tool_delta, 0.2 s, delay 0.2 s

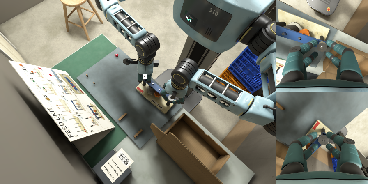R 37 718 392, 0 100 0, 4 0 100, 21, tips 19 -19 131, 19 19 131, -19 18 131, -19 -19 131. L 158 716 287, 0 100 0, 92 0 -40, 21, tips 19 18 131, 19 -19 131, -19 -18 131, -19 18 131. Base. Camera 847, 1 92 40, 100 -1 0

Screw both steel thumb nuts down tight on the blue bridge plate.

R497498488500500500501t500499500i500500500m500500500r500500500 L482526458501505464499t500500500i500501500m500500500r500500500 B500500500
